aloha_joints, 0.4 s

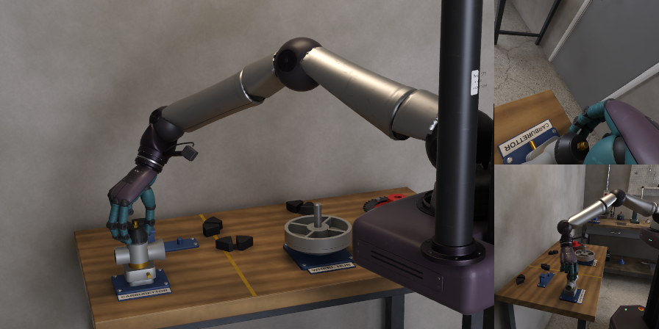R joints -10 75 19 42 21 62 -95, 654 296 933, 0 0 -100, -16 99 0, 40, tips 15 19 124, 24 74 125, 6 74 124, -10 40 60, -21 40 55. Torso joints 780. Camera -780 990 1563, 79 -54 -30, -57 -82 -4
[-0.174, 1.303, 0.326, 0.732, 0.371, 1.085, -1.651, 0.42, 0.015, 0.019, 0.124, 0.024, 0.074, 0.125, 0.006, 0.074, 0.124, -0.010, 0.040, 0.060, -0.021, 0.040, 0.055, 0.780]

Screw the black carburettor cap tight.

[-0.279, 1.047, 0.140, 1.245, 0.603, 0.351, -1.066, 0.26, 0.017, 0.038, 0.120, 0.023, 0.066, 0.124, 0.006, 0.067, 0.123, -0.010, 0.041, 0.058, -0.021, 0.041, 0.052, 0.780]
